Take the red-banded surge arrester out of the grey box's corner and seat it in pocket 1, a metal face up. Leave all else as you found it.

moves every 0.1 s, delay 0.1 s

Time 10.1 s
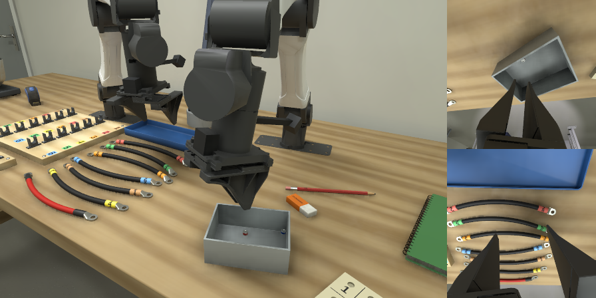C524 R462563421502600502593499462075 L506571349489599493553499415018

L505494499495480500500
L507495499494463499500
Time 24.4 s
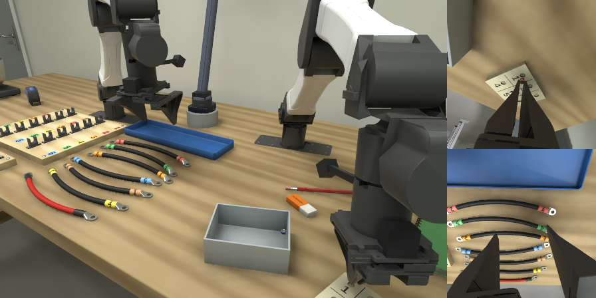C524 R462563421502600502593499462075 L540582322506599485600493496007

hold
hold
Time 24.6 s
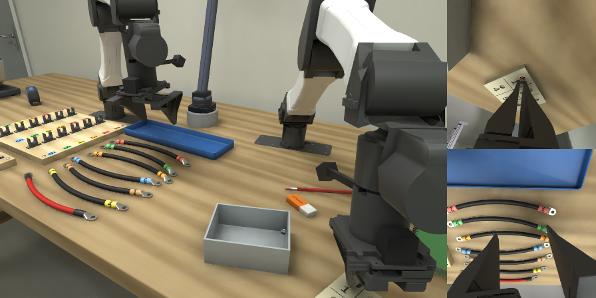C524 R462563421502600502593499462075 L540584323506599487600493496007

hold
L499499499500500500511
L498485496496500500500
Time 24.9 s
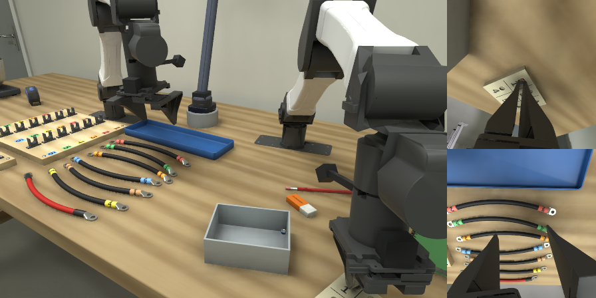C524 R462563421502600502593499462075 L540584323506599487600493496007

L497482496
L498484496496500500497
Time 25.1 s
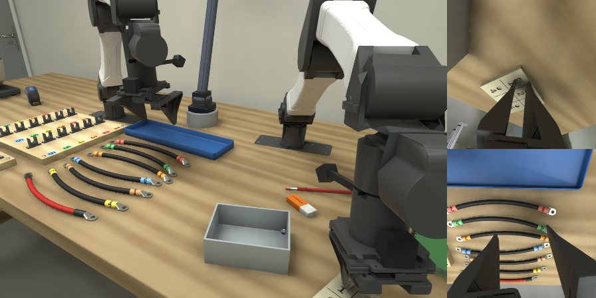C524 R462563421502600502593499462075 L540584323506599487600493496018

L499493500500500500500
L499499503503500500503
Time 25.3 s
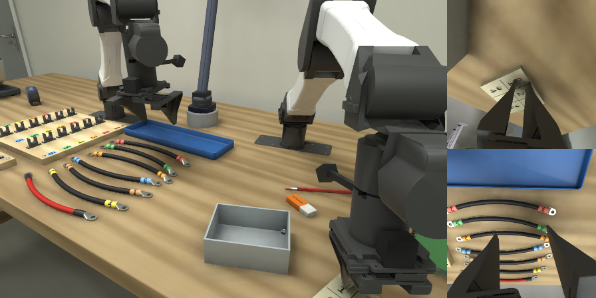C524 R462563421502600502593499462075 L539584323506599486600493496016

L499484503500500500500
L499466505497500500525
